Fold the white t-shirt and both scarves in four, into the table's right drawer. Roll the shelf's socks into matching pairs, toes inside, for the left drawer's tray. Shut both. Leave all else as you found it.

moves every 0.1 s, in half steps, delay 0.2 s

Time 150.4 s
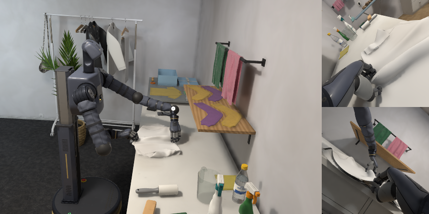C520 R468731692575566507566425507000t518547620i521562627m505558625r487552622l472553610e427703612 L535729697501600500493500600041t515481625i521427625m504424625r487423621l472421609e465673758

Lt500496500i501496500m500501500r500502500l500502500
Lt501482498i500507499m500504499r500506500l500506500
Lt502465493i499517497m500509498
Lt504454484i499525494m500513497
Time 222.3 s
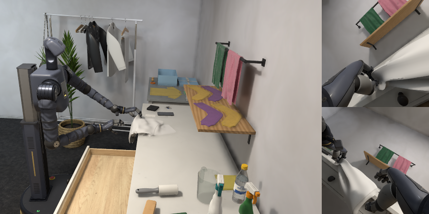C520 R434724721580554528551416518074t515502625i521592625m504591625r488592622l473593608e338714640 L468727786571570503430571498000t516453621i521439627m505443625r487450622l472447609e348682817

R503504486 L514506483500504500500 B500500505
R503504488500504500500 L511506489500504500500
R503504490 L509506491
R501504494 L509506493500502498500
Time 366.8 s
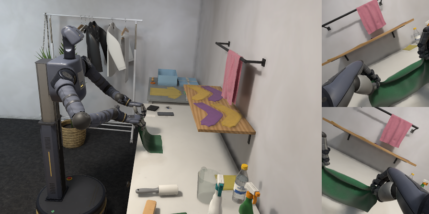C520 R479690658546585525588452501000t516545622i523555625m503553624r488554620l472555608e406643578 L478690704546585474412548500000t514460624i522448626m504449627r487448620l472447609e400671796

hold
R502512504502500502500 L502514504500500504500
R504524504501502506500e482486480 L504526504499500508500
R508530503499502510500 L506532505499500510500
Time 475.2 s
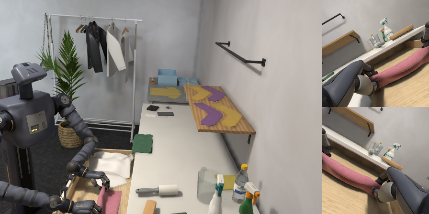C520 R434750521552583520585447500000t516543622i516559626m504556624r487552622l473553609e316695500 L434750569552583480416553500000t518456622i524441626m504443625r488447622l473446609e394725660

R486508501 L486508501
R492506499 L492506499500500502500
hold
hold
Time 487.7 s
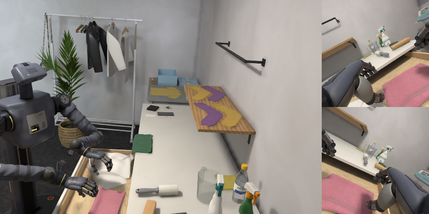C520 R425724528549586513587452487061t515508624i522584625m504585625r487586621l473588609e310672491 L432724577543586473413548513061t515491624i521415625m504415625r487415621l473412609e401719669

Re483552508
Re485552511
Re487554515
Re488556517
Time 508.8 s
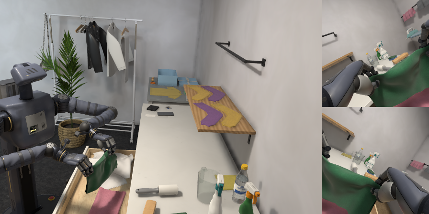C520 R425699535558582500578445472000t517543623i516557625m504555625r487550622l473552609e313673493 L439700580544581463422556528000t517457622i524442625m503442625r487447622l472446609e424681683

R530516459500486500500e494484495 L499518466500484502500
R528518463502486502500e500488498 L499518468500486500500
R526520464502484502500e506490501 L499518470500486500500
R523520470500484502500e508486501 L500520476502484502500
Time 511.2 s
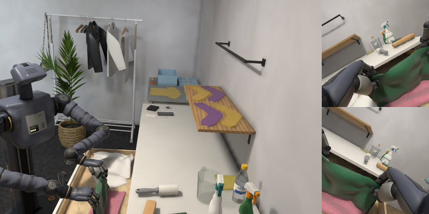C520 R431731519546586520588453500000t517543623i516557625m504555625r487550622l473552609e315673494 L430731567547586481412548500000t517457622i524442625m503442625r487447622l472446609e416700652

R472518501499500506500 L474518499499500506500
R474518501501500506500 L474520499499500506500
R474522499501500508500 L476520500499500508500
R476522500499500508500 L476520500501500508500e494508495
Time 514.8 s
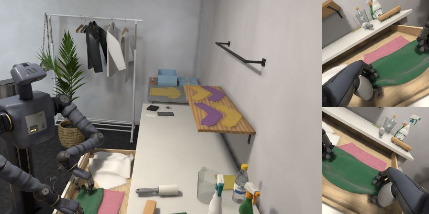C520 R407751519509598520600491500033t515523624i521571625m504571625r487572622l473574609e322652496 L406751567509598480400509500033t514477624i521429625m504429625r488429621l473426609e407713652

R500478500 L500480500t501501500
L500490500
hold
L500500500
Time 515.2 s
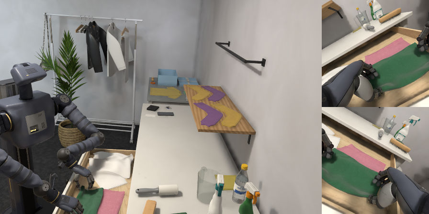C520 R406747519508598520600492500035t515522624i521572625m504572625r487572622l473574609e323646497 L406747568508598480400508500035t515478624i521428625m504428625r488428621l473426609e408712651

hold
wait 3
Re500500500
Re483518490
R500498502e470536481
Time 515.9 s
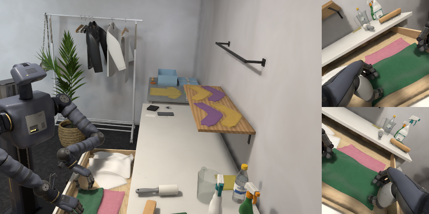C520 R406747519508598520600492500035t515522624i521572625m504572625r487572622l473574609e323646497 L406747567508598480400508500035t515478624i521428625m504428625r488428621l473426609e407712651

Re458550476
Re456556478
Re465550485
Re469548489 Le504494498
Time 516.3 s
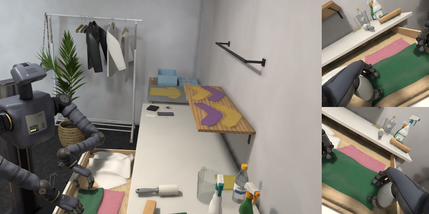C520 R406747519507598520600492500035t515522624i521572625m504572625r487572622l473574609e316655493 L406747567508598480400508500035t515478624i521428625m504428625r488428621l473426609e407712651

Re469548491
Re474552495
Re474552497
R500500498e476548500
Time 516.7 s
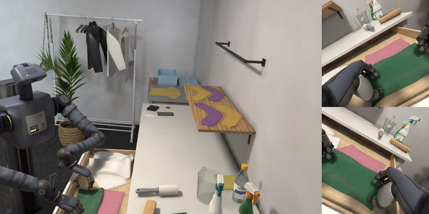C520 R406747519507598520600492500035t515522624i521572625m504572625r487572622l473574609e310666491 L406747567508598480400508500035t515478624i521428625m504428625r488428621l473426609e408711651

Re478550502
R502496500l500501500e480538502 L500494500
R502484500e488518501 L502484500
R504474500e492496497 L502474500
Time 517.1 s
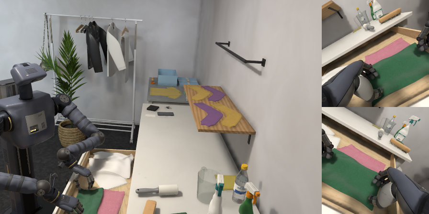C520 R406747519507598520600492500035t515522624i521572625m504572625r487572622l473574609e305675492 L406747567508598480400508500035t515478624i521428625m504428625r488428621l473426609e408711651

R504472500 L504472500
R506476503 L506476501
R512476501500500498500 L512478501500500498500
R518478502 L516480502
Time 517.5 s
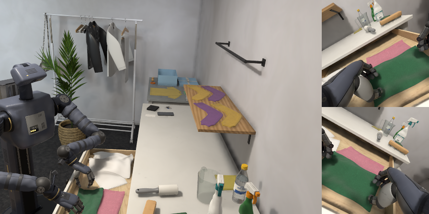C520 R407741519508598520600492500035t514522624i521572625m504572625r487572622l473575609e304674491 L407741567508598480400508500035t515478624i521428625m504428625r488428621l473426609e409709650

R522480502500500498500 L522480500500500498500
R522484502 L522484500500500498500
R512492499500500498500 L512492501
hold
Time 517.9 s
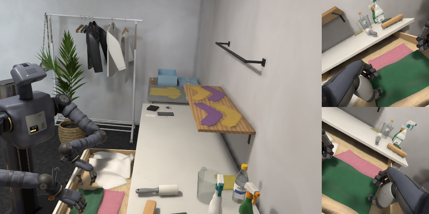C520 R412737519509598520600491500035t514522624i521572625m504572625r487572622l473575609e307673492 L411737567509598480400510500035t515478624i521428625m504428625r488428621l473426609e411707651

L500498500
hold
hold
R493478507499500492500t501501500i500499500m500499500r500499500l500499500 L505480509501506494500t500502500i500498500m500498500r500498500l500498500
R485456515496500483500t501506499i500498500r500497500l500497500 L508458517503510488500t500504500i500496500m500497500r500496500l500496500e521472514
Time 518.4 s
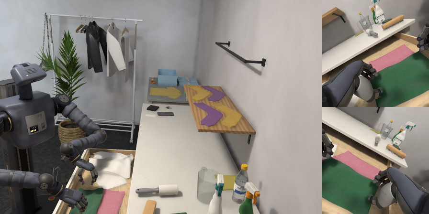C520 R412737519510597520600490500035t514522624i521572625m504572625r487572622l473575609e307674492 L412737568510598480400510500035t515478624i521428625m504428625r488428621l473426609e411707651

R476448518496500480500t500503500i500497500m500497500 L512448523503512486500i500497500m500497500l500497500
R472454521496502478500t501509498i500496499r500496500l500496500 L511452527503512488500t500503500i500497500m500497500r500497500l500497500
R468466523496502480500t500501500i500498500m500497500 L513456527503512488500
R463474525496500480500t500506499i500497500r500497500l500496500 L513458527505510488500t500503500i500497500m500497500r500498500l500497500
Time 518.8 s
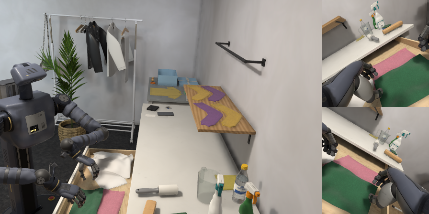C520 R409729522521596518598478500029t515526624i521569625m504570625r487570622l473572609e298672490 L414728571516597481402518507041t515481624i521425625m504425625r488424622l473423609e416701655

R457482528496504480500t501514497i500492499m500496499 L513460529505512488500i500498500
R451488531494508479500t500501501i500496500m500496500r500497500l500497500 L511460533507512491500t500503500i500497500m500497500r500497500l500498500
R438492534492510477500t500501500m500498500l500498500 L511462535509512495500e521466536
R428494537490510477500t500506498i500496499m500496499r500496500l500497500 L512464537509514495500t500502500i500498500m500498500r500497500l500498500
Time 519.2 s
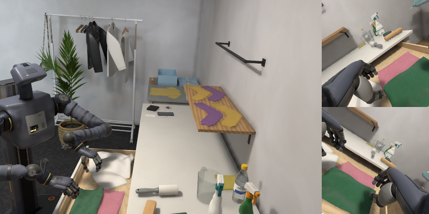C520 R401723527536592513593464499014t516536622i521563624m504566625r487566622l473568609e286677490 L417719577523596482405525516047t515484624i521422625m504422625r488422622l473420609e420696661

R420494540490510477500t500498500i500501500m501500500 L514464540509514495500
R419496544490510477500t500506498i500496499m500498499r500496500l500496500 L512464541509514495500t500503500i500498500m500498500r500498500l500497500
R425498545490512477500t499495502i500501501m500499501e444512517 L512468543509514495500
R435500544490512477500t499498502i500499501m500497501r500497500l500496500 L514470542507514495500t500503500i500498500m500498500r500498500l500498500
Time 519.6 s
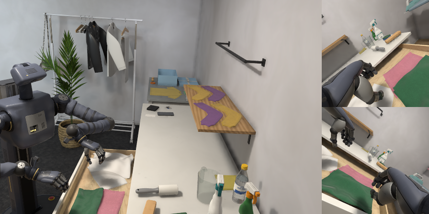C520 R386721535552585504585448495011t516537622i521562624m504564624r487562622l473565609e269683494 L420711586525596486408528527051t515486624i521420625m504420625r488419621l473418609e423689670

R450506543492508479500i500499501m500497501 L516472542506512497500i500498500
R462516542496504480500t500501501i500497500m500495500r500497500l500497500 L516470544504510498500i500498500m500498500r500498500l500498500
R468532543498502480500t500503500i500495500m500495500 L518470546502510498500l500499500e495468570
R471548545498500482500t501508498i500496499m500498499r500496500l500496500 L519472548500510500500t500502500i500498500m500498500r500498500l500498500e488466577
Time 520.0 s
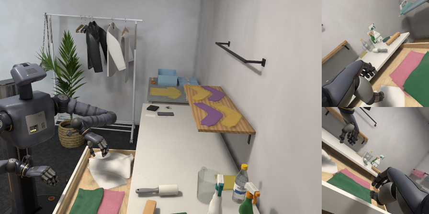C520 R373722545565576494575435493012t515534624i521560625m504561625r487559622l473561609e262687498 L423705595527596488412529538056t515489624i521418625m504418625r488417621l473415609e424683683

R478558542498500482500t500502500i500498500m500497500r500496500l500496500 L518476544500508500500l500499500
R484560539498500482500t500503500i500496500m500495500r500494500l500494500 L515480536500508500500
R491558531497498488500i500497501m500496500 L508486525500506500500
R498550524499498494500t500503500i500496500m500495500 L503492514
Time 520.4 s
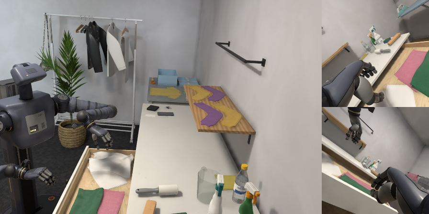C520 R368732554575566493565425493003t515539624i521556625m504557625r487555622l473557610e260700505 L427699604526596487415530544059t515490624i521416625m504416625r488416621l473413609e421677697

R504548518t500503500i500496500 L501496510
R506546517t500503500 L501496508
R509544515t501506498i500495498m500498499 L499496506
R511544511t502518493i499489496m500495498 L499496506
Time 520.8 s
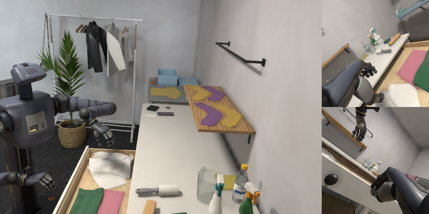C520 R368743559578562493562422494000t515541624i521553626m504551625r487551622l473553609e261708510 L428698608526596486416530545060t515491624i521416625m504416625r488415621l473413609e420676701

R515544508t502521491i499487495m500494497e521526514
R518542506t501511496i499492497m500497499e523524512
R514524501t501501500i499497499m501500500 L500500502
R506508501m501500500
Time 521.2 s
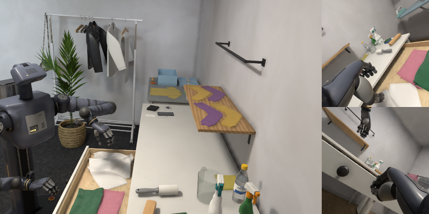C520 R371752561578562493562422494000t515545623i522551626m504549625r487551622l473553609e265713513 L428697609526595486416530545060t515491624i521416625m504416625r488415621l473413609e419676702

R500500500t500501499
Rt500502499
R500500500i500497499
R506500501 L503500506
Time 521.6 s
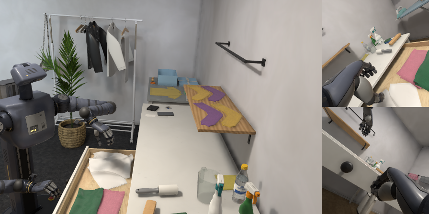C520 R372754561578562493562422494000t515542624i521552626m505550625r487551622l473553609e266714513 L428697609526596486416530545060t515491624i521416625m504416625r488415621l473413609e419676702

R514500499 L505500513
R518498500 L506498517
R520498500 L508498517
R522500500 L508498517
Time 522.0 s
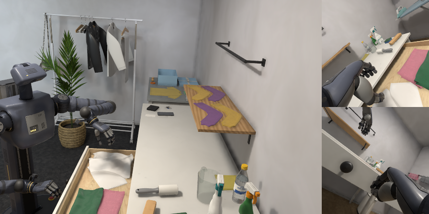C520 R375754561578562493562422494000t515542624i522551626m505550625r487551622l473553609e267715514 L429697611526596486416530545060t515491624i521416625m504416625r488415621l473413609e418675705

R524500500 L508500517
R528500501 L508500517498500498500
R532500501 L510500517
R540500502 L512498517498500498500
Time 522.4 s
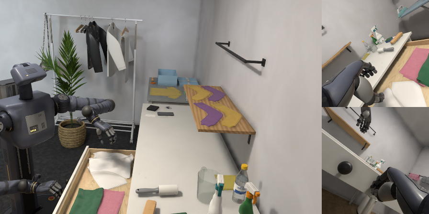C520 R379754561578562493562422494000t514541624i521549625m505549625r487551622l473553609e270717514 L431697615527595486416530545060t515491624i521416625m504416625r488415621l473413609e415673711

R548500501 L516500518498500496500t500501500i500499500m500499500r500499500l500499500
R552500501 L516500520498500496500
R554500501 L516500520498498498500
R558500502e545516510 L518498520498498498500
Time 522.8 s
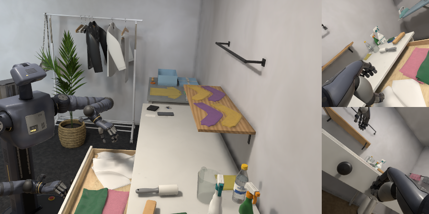C520 R388754561578562493562422494000t514541624i521549625m505549625r487551622l473553609e276720516 L433696618529594485417533545061t515491624i521415625m504416625r488415621l473412609e412672716

R562500500t500503498i500501500e549514511 L520498520498498496500m500499500
R564500500e551514513 L520500522498500496500
R566500500e551514515 L520500522498500496500
R568500501t500503499e555512517 L520498520
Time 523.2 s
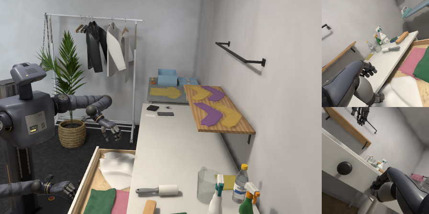C520 R400754561578562493562422494000t514540623i521549625m505548624r487551622l473553609e285723518 L437696623532593484417536544062t515491624i521415625m504415625r488415621l473412609e408670722

R570502501e556510520 L520500520498498498500t500501500i500499500r500499500
R572502501e556510520 L522500520496498498500
R572502499e558508520 L522500522498498496500
R572500499500502500500t500503499e558504520 L522498520498500496500
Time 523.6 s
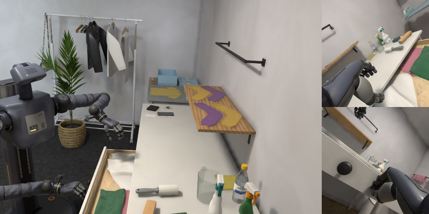C520 R414754561578562493562422494000t514540623i521549625m505548624r487551622l473553609e296725522 L442696627534592483418538542062t515492624i521415625m504415625r488414621l473412609e403667727

R572500499 L520500518498500498500m500499500l500499500
R572500499 L520500518498498498500
R570500499 L520500518498498496500
R568500499i501501501 L520498518498500496500
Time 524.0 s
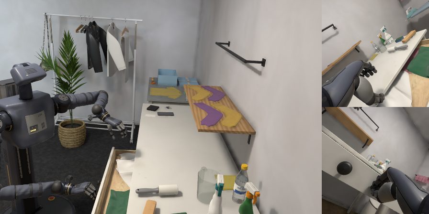C520 R429754562578562493562422494000t514540623i521549625m505548624r487551622l473553609e308726526 L446695631536591482418540541063t515492624i521414625m504414625r488414621l473411609e399665731

R566500498 L519500516498500498500t500501500i500499500r500499500
R566502500t500503499 L517498516498498498500
R564502500i500502500e556486524 L517500516498498496500
R560500500t500503499 L517500516498500496500
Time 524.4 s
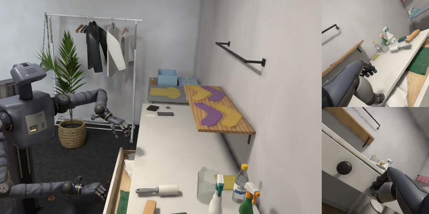C520 R442754562578562493562422494000t514540623i522548625m505548624r487551622l473553609e319726532 L450695635539590481419543540064t515493624i521414625m504414625r488413621l473411609e396663734

R556500499 L515500513498500496500
R552500501 L513498511
R548500501 L511498509498498498500t500501500i500499500m500499500r500499500l500499500
R542500500 L509500507496498496500
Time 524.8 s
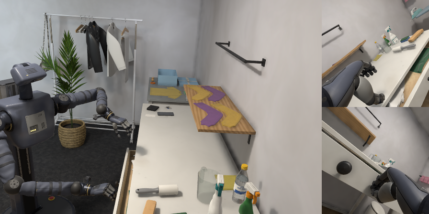C520 R454754562578562493562422494000t514540623i522549625m505548624r487551622l473553609e330723537 L453695638541589480420546539064t515493624i521414625m504414625r488413621l473411609e393661735

R538500500 L507500509
R536502500 L507500509
R534502499 L507500507
R532502499 L506500505
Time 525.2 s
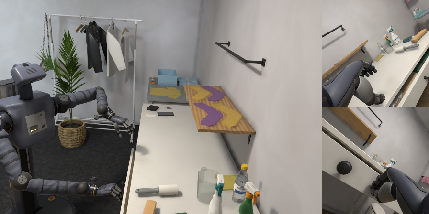C520 R462755562578562493562422494000t514540623i522549625m505548624r487551622l473553609e337720542 L455694639543588479421548538066t515493624i521413625m504413625r488412621l473411609e392660737

R528502499 L506500503
R518502500 L504500502
R506502499
R482500498t500500499i501503501m499503500r500502500l500502500
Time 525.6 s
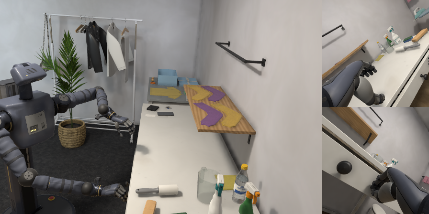C520 R467755562578562493562422494000t514540623i522550625m505549624r487551622l473553609e343717545 L456694640543588479421548538066t515493624i521413625m504413625r488412621l473411609e391660737

R460498500t500496500i501507501m499507501r500505500l500505500
R446494501500502502500t499490501i501512501m500510501r500508499l500507500 L500498500
R443486503500504502500t500492501i499508500r500507500 L500498500500502498500
R445472505500508504500t500490501i499510500m500510500r500510500l500507500e453518469 L504498502498502496500
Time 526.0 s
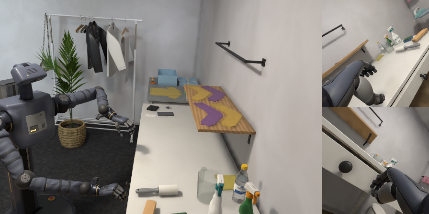C520 R460754562578563492562422493004t514537623i523556626m504555625r487555622l473557609e335721541 L456694640543588479421548538066t515493624i521413625m504413625r488412621l473411609e391659737

R449456505501512506500t501496501i499504500m500505500r500505500l500506500e461510470 L506500505498502498500t500501500m500499500r500499500
R451440507501514506500t501492500i500508500m500509500r500509500l500508500e471502471 L508500505498504498500
R453428507501516506500t500497500i500503500m500504500r500504500e481496472 L509500507498504496500i500499500l500498499
R457422506501516508500t500492500i500509500m500509500r500509500l500510500 L512498505498504496500
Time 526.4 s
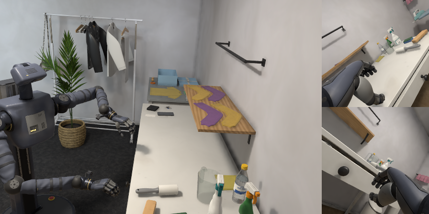C520 R449745563574565487564424488022t514528624i522565626m504564625r487564622l473565610e326724535 L458694641544587477423550539066t515494624i521413625m504412625r487412621l473411609e390659738

R461418506501514508500t500497500i499503500m500503500r500503500l500505500 L512498503498504498500
R470416503501514510500t501491500i499509500m500509500r500509500l500510500 L512498501498502498500l499497499
R476418500503514510500t501498500i499502500m500503500r500503500l500503500e521482492 L510500501498502496500t500501500m500499500r500499500
R478418494505514513500t500491501i500509500m500510500r500510500l500509500e529476493 L510500497498500496500
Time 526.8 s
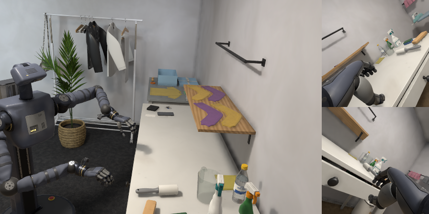C520 R440728564568570479567429479035t515522624i521572626m504571625r487572622l473574610e325722531 L460694641546585475425552540067t515494624i521412625m504412625r487411621l474412610e389658738

R479416488505514513500t500497500i500502499m500503500r500503500l500502500e533474495 L513498495498500496500i500499500
R481412484505514513500t500490500i500510500m500510500r500510500l500510499e538472498 L513498495
R484410478505516515500t500498500i500502500m500501500r500502500l500502499e544466498 L513498495498500498500l499497499
R488406475505516515500t500491500i500509500m500509500r500509500l499510499e548458501 L513498491496500496500
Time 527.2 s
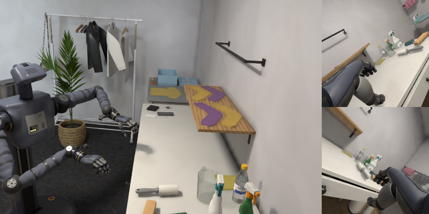C520 R435710561559577476571436470050t515515624i521579625m504579626r487580622l473581610e332717530 L463694641548584474426554540069t515495624i521411625m504411625r487411621l473411609e390659738

R492410475505514513500t500492500i500507500m500507500r500507500e548456503 L511498491
R496444483503508508500t500493500 L507500495
R499480494
hold
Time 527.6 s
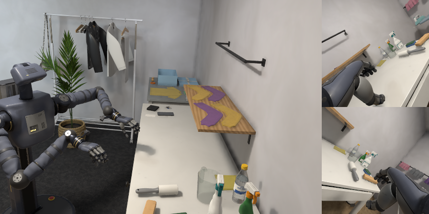C520 R433693557550583473573444461068t515505625i521589626m504588626r487589622l472591609e341709530 L465693639549583473427556540069t515495624i521411625m504411625r487411621l473410609e392660736

hold
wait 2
R500498500 L500498500
R500492500e500492500 L500492500e500492500
R500482500e498482500 L500482500e500482500
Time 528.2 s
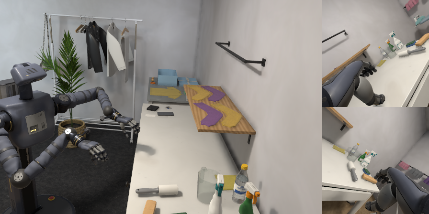C520 R433693557549583473573444461070t515504625i521589626m504589626r487590622l472591609e341708530 L465693639549583473427556540069t515495624i521411625m504411625r487411621l473410609e392660736

R500472500e498472500 L500472500e500470500
R498464500e498464500 L498464500e500464500
R498456500e500458500 L500454500e500458500
R500448500e504454500 L500450500e500456500
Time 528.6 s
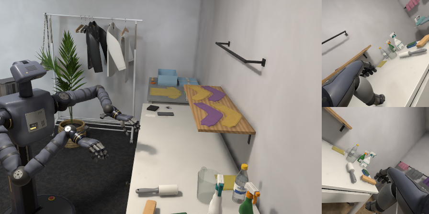C520 R433687557550583473573444461070t515504625i521589626m504589626r487590622l472591609e341703530 L465687639550583473427556539069t515495624i521411625m504411625r487411621l473410609e392655736

R500448500e504452500 L500448500e500456500
R500452500e502454500 L498452500e500456500
R500456500e500456500 L500456500e500456500
R500458500e500458500 L500456500e500456500
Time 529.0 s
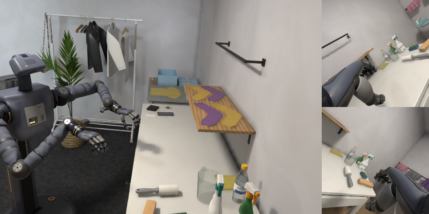C520 R433677556550583473573444461070t515504625i521589626m504589626r487590622l472591609e342693530 L465677639549583473427556540069t515495624i521411625m504411625r487411621l473410609e392645736

R500458500e500458500 L500458500e500458500
R500456500e500458500 L500456500e500458500
R500458500e500458500 L500460500e500458500
R498458500e500458500 L500458500e500458500
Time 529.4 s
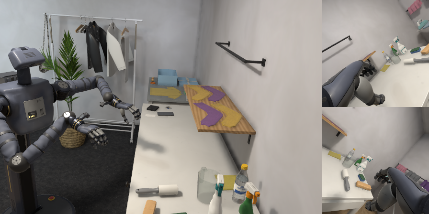C520 R433667556550583473573444461070t515504625i521589626m504589626r487590622l472591609e342683530 L465667639549583473427556540069t515495624i521411625m504411625r487411621l473410609e392636736

R498460500e498460500 L498460500e500458500
R500458500e500458500 L498458500e500458500
R500460500e500458500 L500460500e500458500
R500458500e500458500 L500458500e500458500
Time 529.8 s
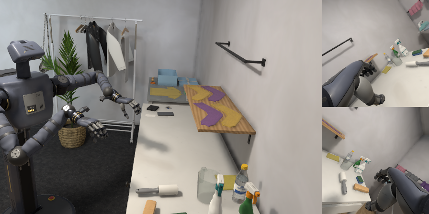C520 R433658556550583473573444461070t515504625i521589626m504589626r487590622l472591609e342674530 L465658639549583473427556540069t515495624i521411625m504411625r487411621l473410609e392627736

R500458500e500458500 L500456500e500458500
R500456500e500458500 L500456500e500458500
R500458500e500458500 L500458500e500458500
R500460500e498460500 L500460500e500458500
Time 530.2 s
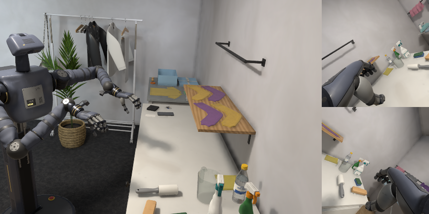C520 R433649556550583473573444461070t515504625i521589626m504589626r487590622l472591609e342665530 L465649639549583473427556540069t515495624i521411625m504411625r487411621l473410609e392618736

R500460500e498458500 L500460500e500458500
R498458500e500458500 L500456500e500456500
R498454500e500456500 L500454500e500456500
R500454500e500456500 L498456500e500456500
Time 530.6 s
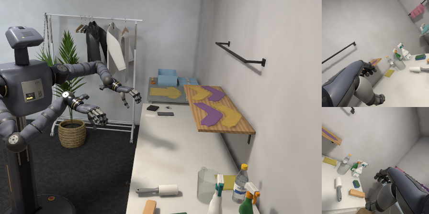C520 R433640556549583473573444461070t515504625i521589626m504589626r487590622l472591609e342656530 L465640639549583473427556540069t515495624i521411625m504411625r487411621l473410609e392608736

R500460500e498458500 L498462500e500456500
R500470500e494462499 L500468500e500458500
R500478500e496472498 L500476500e500470500
R500488500e498486500 L500488500e500484500
